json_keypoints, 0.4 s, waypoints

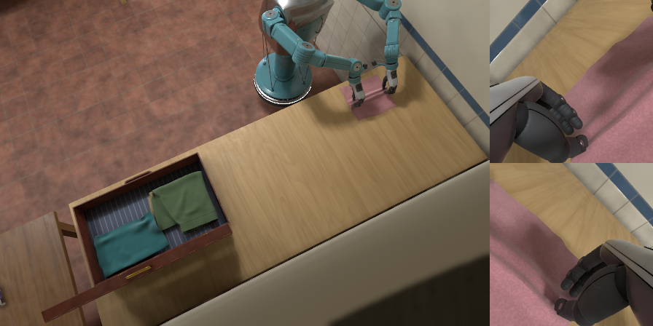R 678 -50 33, 1 0 -100, 98 -21 1, 13, tips 16 33 123, 21 61 125, 4 62 125. L 717 135 32, 1 -1 -100, -98 21 -1, 10, tips 16 -34 123, 21 -57 124, 4 -60 124. Base. Camera 1140 -1021 1602, -30 15 -94, 55 83 -4
{"right": {"points": [676.6, -49.8, 152.5, 661.9, -46.5, 32.3, 694.6, -53.4, 32.7], "thumb": [15.6, 33.0, 123.2], "index": [21.0, 60.8, 124.6], "middle": [3.9, 62.1, 124.9]}, "left": {"points": [715.6, 136.0, 151.7, 702.1, 138.4, 31.5, 731.6, 132.1, 31.9], "thumb": [16.0, -33.7, 122.8], "index": [20.9, -57.4, 123.9], "middle": [4.1, -60.4, 124.2]}, "base": [0.0, 0.0, 0.000]}

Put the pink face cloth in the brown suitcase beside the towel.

{"right": {"points": [675.7, -49.3, 150.4, 658.9, -45.6, 30.1, 695.8, -53.4, 30.6], "thumb": [15.6, 30.0, 124.2], "index": [21.0, 62.8, 124.9], "middle": [3.9, 63.1, 124.9]}, "left": {"points": [716.1, 135.8, 149.4, 699.0, 139.0, 29.2, 735.9, 131.1, 29.7], "thumb": [15.5, -30.7, 123.9], "index": [20.9, -63.7, 125.7], "middle": [4.1, -63.1, 126.0]}, "base": [0.1, -0.2, 0.000]}
